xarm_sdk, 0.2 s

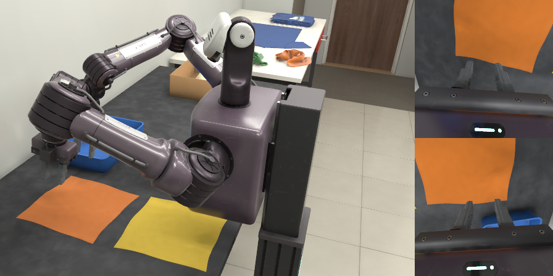R 528 -75 146, 14 4 -99, 99 1 14, 38. L 528 85 147, 15 -4 -99, -99 -1 -14, 38. Base. Camera -170 1008 845, 24 -86 -45, -95 -30 6
right.set_servo_cartesian([528.0, -75.4, 146.5, 172.1, -2.1, 90.7])
right.set_gripper_position(292)
left.set_servo_cartesian([527.6, 85.1, 147.2, -171.7, -2.1, -89.7])
left.set_gripper_position(291)
base.move(0.0, 0.0, 0.0)

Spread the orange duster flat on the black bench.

right.set_servo_cartesian([525.9, -77.4, 141.6, 172.4, -2.1, 90.4])
left.set_servo_cartesian([526.7, 86.4, 142.3, -172.0, -2.1, -90.0])
